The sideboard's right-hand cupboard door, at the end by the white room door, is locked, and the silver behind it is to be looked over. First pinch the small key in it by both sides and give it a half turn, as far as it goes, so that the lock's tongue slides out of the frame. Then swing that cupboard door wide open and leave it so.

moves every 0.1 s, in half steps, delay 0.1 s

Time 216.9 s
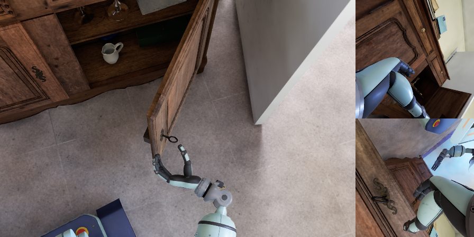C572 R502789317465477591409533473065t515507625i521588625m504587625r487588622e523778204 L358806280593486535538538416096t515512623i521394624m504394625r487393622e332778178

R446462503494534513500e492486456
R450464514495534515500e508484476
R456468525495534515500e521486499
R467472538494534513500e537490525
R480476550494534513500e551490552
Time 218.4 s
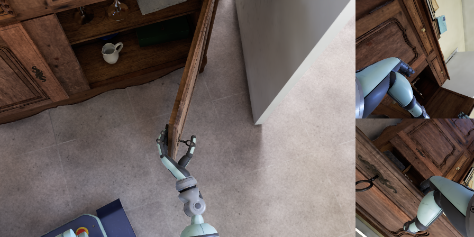C572 R514776327529486595406512531066t515507625i521588625m504587625r487588622e529770193 L358806280593486535538538416096t515512623i521394624m504394625r487393622e332778178

R597498473502512499500i500498500
R598500477502512499500
R600500483500512500500
R600500487500512500500i500498501
R597498492500514500500
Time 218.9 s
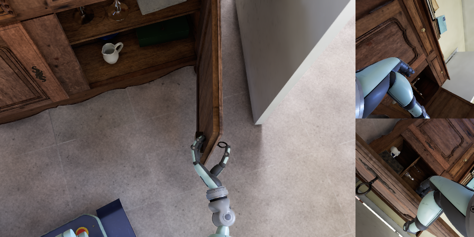C572 R541776321539486591410512541066t515507625i521588625m504587625r487588622e528768187 L358806280593486535538538416096t515512623i521394624m504394625r487393622e332778178

R593498498500514500500
R586498503501512502500i500498500
R578500503501510502500
R566500506500508500500i500500499
R555500505500508500500i500501500
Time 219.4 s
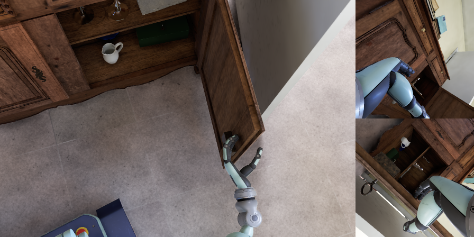C572 R565776321549486586414512550065t515507625i521585626m504587625r487588622e531767191 L358806280593486535538538416096t515512623i521394624m504394625r487393622e332778178

R545498507500506500500i500502500
R536500506500504500500
R525498504500504500500
R518498502
hold
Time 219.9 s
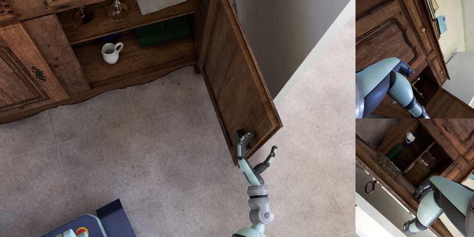C572 R575776323552486584417512554066t515507625i521587626m504587625r487588622e534767196 L358806280593486535538538416096t515512623i521394624m504394625r487393622e332778178

hold
R500500500
hold
R499500498t500498500i500502500m500502500r500502500
R497500491t500494500i500506500m500506500r500506500
R491502482t500491500i500509500m500509500r500509500
R484504468t500489500i500510500m500511500r500510500
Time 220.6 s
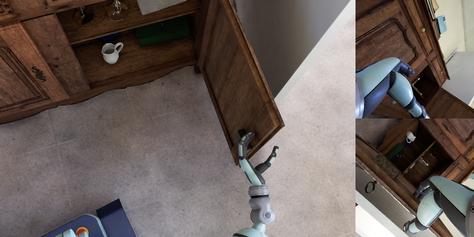C572 R576776322553486584417512554070t515505625i521590626m504590625r487590622e534767196 L358806280593486535538538416096t515512623i521394624m504394625r487393622e332778178

R476506453t500489499m500511500r500509500
R472508440t500490498i500509498m500510500r500508500
R467508433r500507500
R468508435i500505499
R473508444
